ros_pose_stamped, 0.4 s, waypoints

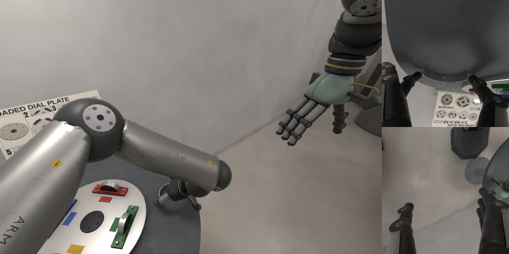R 432 -383 341, -1 0 -100, 0 100 0, 126, tips 0 -75 145, 23 74 147, 0 74 147, -23 74 147. L 561 -5 22, 52 38 -76, -62 78 -3, 96, tips 0 58 145, 23 -99 132, 0 -56 147, -23 -102 129. Base. Camera 142 -18 583, 82 -15 -55, -18 -98 0
right_pose: {position: {x: 0.4320, y: -0.3825, z: 0.3415}, orientation: {x: 0.000, y: -1.000, z: 0.001, w: 0.006}}
right_gripper: {position: 0.1261}
right_thumb: {thumb_x: 0.0000, thumb_y: -0.0753, thumb_z: 0.1451}
right_index: {index_x: 0.0230, index_y: 0.0736, index_z: 0.1467}
right_middle: {middle_x: 0.0000, middle_y: 0.0736, middle_z: 0.1467}
right_ring: {ring_x: -0.0230, ring_y: 0.0736, ring_z: 0.1467}
left_pose: {position: {x: 0.5611, y: -0.0050, z: 0.0224}, orientation: {x: -0.313, y: 0.885, z: 0.099, w: 0.330}}
left_gripper: {position: 0.0955}
left_thumb: {thumb_x: 0.0000, thumb_y: 0.0576, thumb_z: 0.1451}
left_index: {index_x: 0.0230, index_y: -0.0991, index_z: 0.1323}
left_middle: {middle_x: 0.0000, middle_y: -0.0557, middle_z: 0.1470}
left_ring: {ring_x: -0.0230, ring_y: -0.1024, ring_z: 0.1293}
base: {forward: 0.0000, left: 0.0000, turn_left: 0.000}

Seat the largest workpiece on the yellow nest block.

right_pose: {position: {x: 0.4318, y: -0.3824, z: 0.3416}, orientation: {x: 0.000, y: -1.000, z: -0.001, w: -0.001}}
left_pose: {position: {x: 0.5562, y: -0.0083, z: 0.0709}, orientation: {x: -0.318, y: 0.906, z: 0.079, w: 0.267}}
left_gripper: {position: 0.0959}
left_thumb: {thumb_x: 0.0000, thumb_y: 0.0582, thumb_z: 0.1450}
left_index: {index_x: 0.0230, index_y: -0.1032, index_z: 0.1284}
left_middle: {middle_x: 0.0000, middle_y: -0.0561, middle_z: 0.1469}
left_ring: {ring_x: -0.0230, ring_y: -0.1025, ring_z: 0.1297}
base: {forward: 0.0004, left: -0.0005, turn_left: 0.001}
